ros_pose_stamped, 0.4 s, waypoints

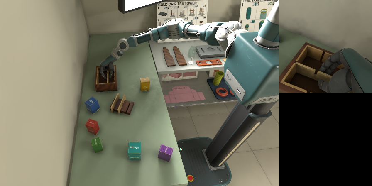R 626 -407 47, 7 34 -94, 100 -7 5, 14, tips 15 33 124, 24 62 126, 6 61 125, -10 40 61, -22 40 55. Base. Camera 544 430 787, -10 -66 -74, -99 15 0
pose: {position: {x: 0.6256, y: -0.4070, z: 0.0474}, orientation: {x: -0.716, y: -0.676, z: -0.145, w: 0.101}}
gripper: {position: 0.0139}
thumb: {thumb_x: 0.0148, thumb_y: 0.0327, thumb_z: 0.1244}
index: {index_x: 0.0239, index_y: 0.0619, index_z: 0.1258}
middle: {middle_x: 0.0058, middle_y: 0.0613, middle_z: 0.1253}
ring: {ring_x: -0.0097, ring_y: 0.0402, ring_z: 0.0612}
little: {little_x: -0.0217, little_y: 0.0397, little_z: 0.0552}
base: {forward: 0.0000, left: 0.0000, turn_left: 0.000}

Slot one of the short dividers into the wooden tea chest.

pose: {position: {x: 0.6261, y: -0.3956, z: 0.1039}, orientation: {x: -0.723, y: -0.668, z: -0.143, w: 0.097}}
thumb: {thumb_x: 0.0148, thumb_y: 0.0320, thumb_z: 0.1244}
index: {index_x: 0.0239, index_y: 0.0621, index_z: 0.1258}
middle: {middle_x: 0.0058, middle_y: 0.0615, middle_z: 0.1253}
ring: {ring_x: -0.0097, ring_y: 0.0402, ring_z: 0.0641}
little: {little_x: -0.0218, little_y: 0.0395, little_z: 0.0585}
base: {forward: 0.0001, left: 0.0000, turn_left: 0.000}
